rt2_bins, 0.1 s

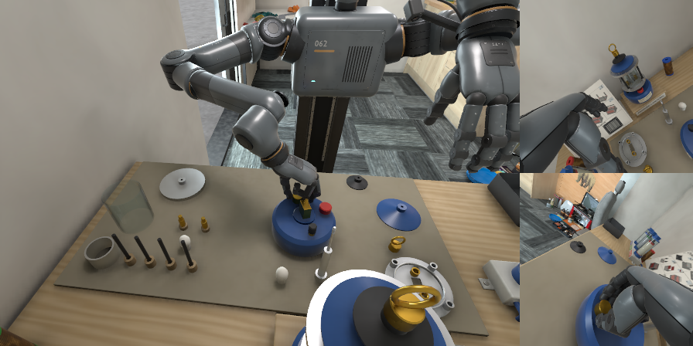R 497 -123 90, 1 0 -100, 6 100 0, 21, tips 16 26 123, 25 64 125, 6 63 124, -13 42 57. L 601 80 339, 0 0 -100, -100 0 0, 96, tips 17 13 122, 29 -106 123, 6 -107 125, -18 -107 121. Base. Camera 952 -176 562, -75 -7 -66, -8 100 -2

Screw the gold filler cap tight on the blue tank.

0 128 128 128 128 128 128 190 128 127 128 128 129 128 128 130 128 128 128 128 128 128 128 128 128 128 0 128 128 128 128 128 128 128 128 128 128 128 128 128 128 128
